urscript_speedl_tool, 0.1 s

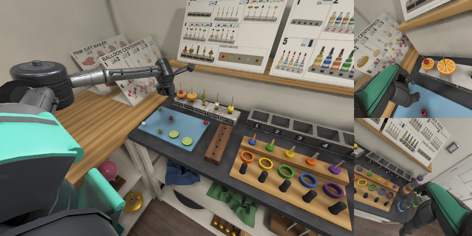R 383 233 88, 0 100 0, 65 0 76, 96, tips 15 -12 123, 21 106 124, 4 106 125, -13 107 122, -28 104 102. L -65 417 621, 7 100 2, 29 0 -96, 12, tips 15 -28 125, 15 -66 126, 6 -43 74, -10 -40 66, -21 -39 60. Base. Head 41 35. Camera 514, -6 66 75, 100 9 0

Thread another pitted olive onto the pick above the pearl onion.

speedl(in_tool([0.000, 0.000, 0.000, 0.00, 0.00, 0.00]), a=5) # right
rq_move(0) # right
set_thumb([0.000, 0.000, 0.000]) # right
set_index([0.000, 0.000, 0.000]) # right
set_middle([0.000, 0.000, 0.000]) # right
set_ring([0.000, 0.000, 0.000]) # right
set_little([0.000, 0.000, 0.000]) # right
speedl(in_tool([-0.186, -0.089, 0.052, 0.00, 0.00, 0.00]), a=5) # left
rq_move(222) # left
set_thumb([0.000, 0.000, 0.000]) # left
set_index([0.000, 0.000, 0.000]) # left
set_middle([0.000, 0.000, 0.000]) # left
set_ring([0.000, 0.000, 0.000]) # left
set_little([0.000, 0.000, 0.000]) # left
set_base([0.000, 0.000, 0.00])
set_head([0.00, 0.00])
